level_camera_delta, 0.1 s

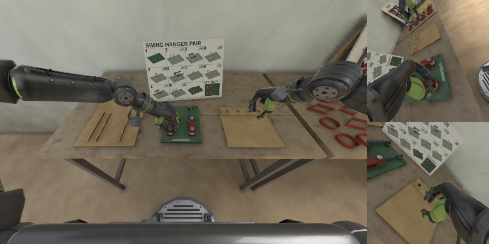R 286 344 336, 1 100 -1, -25 1 97, 24, tips 15 27 124, 24 66 125, 6 66 125, -10 40 66, -21 39 59. L -60 408 313, 3 100 1, -96 4 -28, 22, tips 15 -29 124, 24 -65 125, 7 -66 125, -10 -40 66, -21 -38 59. Base. Head 0 50. Camera 463, 0 77 64, 100 0 0

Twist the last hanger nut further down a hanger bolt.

R500500500500500500499t500500500i500500500m501500500r500500500l500500499 L501499500500479500499t500500500m500500500r500500500l500499501 B500500500
